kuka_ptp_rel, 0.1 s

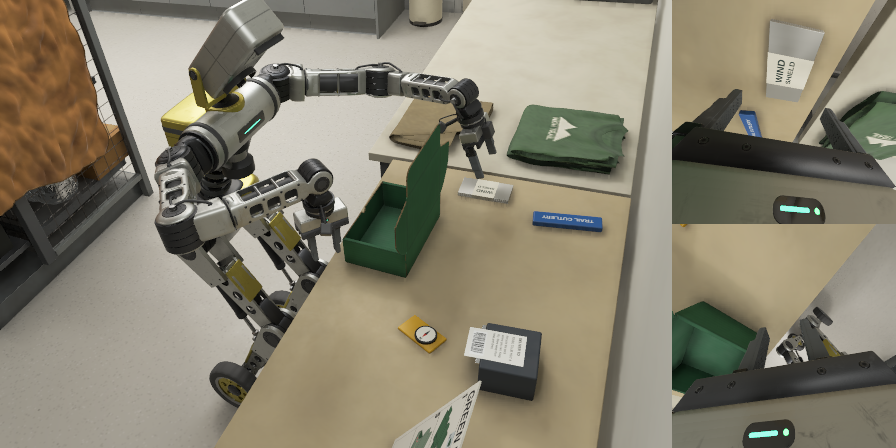R joints 105 51 -97 107 -79 92 -86, 425 -217 939, 0 0 -100, -63 -78 0, 44. L joints 81 34 -67 58 -113 83 22, 646 290 903, 33 1 -94, -1 100 0, 110. Torso joints 330. Base. Camera 1006 -1095 1889, -41 65 -64, 89 45 -10

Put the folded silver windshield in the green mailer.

L: PTP_REL {A1 -1.20, A2 -0.39, A3 -0.33, A4 -0.74, A5 -0.50, A6 -1.44, A7 0.30}
L: GRIP(110.0)
